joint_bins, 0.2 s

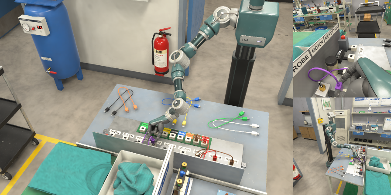R joints 48 36 -55 63 3 -66 141, 725 -378 871, 68 -1 -74, -1 -100 0, 5, tips 15 32 124, 16 60 125, 7 45 63, -10 43 56, -22 42 51. Torso joints 749. Base. Camera 1566 -58 2003, -68 -27 -68, -33 94 -5

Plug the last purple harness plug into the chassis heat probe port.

127 126 128 125 127 130 129 0 128 128 128 128 128 128 128 128 128 128 128 128 128 128 128 128 128 128 128
